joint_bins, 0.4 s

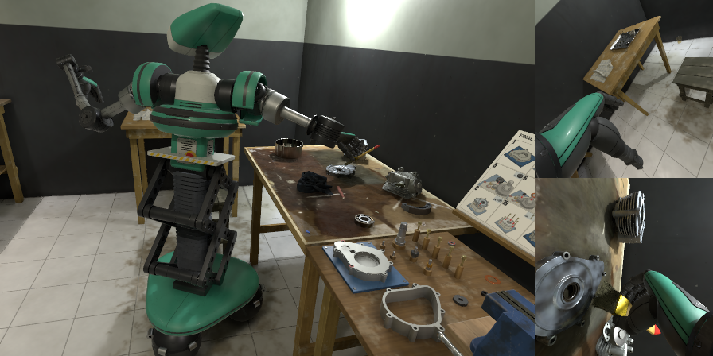R joints -36 70 32 115 12 -76 30, 389 -614 88, -25 -69 -68, 94 -35 1, 37, tips 14 20 124, 20 71 125, 4 72 125, -13 66 122, -28 67 109. L joints -9 52 81 90 69 -108 -40, 242 677 227, 0 0 -100, -100 0 0, 96, tips 15 12 123, 21 -106 124, 4 -106 125, -13 -107 122, -28 -104 102. Torso joints 200. Base. Camera -1135 -585 581, 89 22 -39, 27 -96 6

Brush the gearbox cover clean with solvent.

154 183 63 151 143 95 196 59 128 128 128 128 128 128 128 128 128 128 128 128 128 128 128 128 128 128 128 128 128 128 255 128 128 128 128 128 128 128 128 128 128 128 128 128 128 128 128 128 128 128
